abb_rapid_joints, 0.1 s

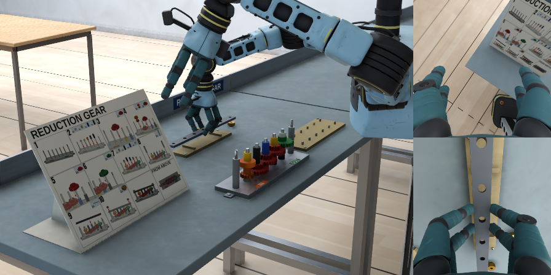R joints 94 43 -111 71 99 -73 52, 567 -300 55, 1 0 -100, 90 -43 1, 20, tips 19 -18 130, 19 18 131, -19 18 131, -19 -18 131. L joints -7 111 33 90 -76 87 -71, 488 465 402, 47 6 -88, 13 -99 0, 112, tips 19 66 131, 19 -66 131, -19 -66 131, -19 66 131. Torso joints 707. Base. Camera 238 1658 733, 15 -93 -34, -99 -16 0
T_ROB_R: MoveAbsJ [93.9,43.3,-111.4,71.5,98.7,-72.7,52.0], vmax, fine, tool0;
T_ROB_R: g_MoveTo 20.2;
T_ROB_R: Set_thumb [18.9,-18.3,130.2];
T_ROB_R: Set_index [18.6,18.1,130.7];
T_ROB_R: Set_middle [-18.6,18.1,130.5];
T_ROB_R: Set_ring [-18.6,-18.4,130.5];
T_ROB_L: MoveAbsJ [-7.1,111.3,33.1,90.2,-76.2,86.9,-71.3], vmax, fine, tool0;
T_ROB_L: g_MoveTo 111.7;
T_ROB_L: Set_thumb [18.6,66.1,131.0];
T_ROB_L: Set_index [18.6,-66.1,131.0];
T_ROB_L: Set_middle [-18.6,-66.1,131.0];
T_ROB_L: Set_ring [-18.6,66.1,131.0];
Set_torso [707.5];
Set_base [0.0,0.0,0.0];

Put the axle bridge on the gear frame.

T_ROB_R: MoveAbsJ [97.5,46.3,-110.9,81.0,97.6,-75.2,58.4], vmax, fine, tool0;
T_ROB_R: g_MoveTo 5.7;
T_ROB_R: Set_thumb [18.8,-5.5,125.3];
T_ROB_R: Set_index [18.6,-2.4,121.5];
T_ROB_R: Set_middle [-18.6,-1.3,121.5];
T_ROB_R: Set_ring [-18.6,1.3,122.3];
Set_base [-0.2,0.2,0.0];
